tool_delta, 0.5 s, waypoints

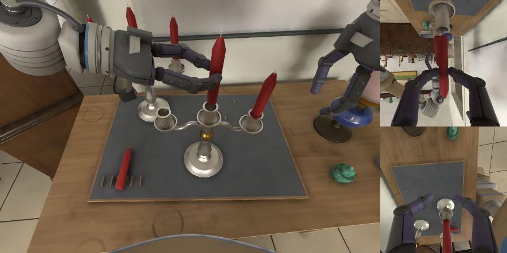R 257 248 249, 0 100 0, -10 0 -99, 41, tips 0 -29 146, 0 29 147. L 34 183 246, 92 34 19, -20 0 98, 14, tips 0 16 146, 0 -15 147. Base. Head -1 54. Camera 529, 0 81 59, 100 0 0

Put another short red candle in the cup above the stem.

R500500500500500500501t500500500i500500500 L511501503500500499486t500490496i500517493
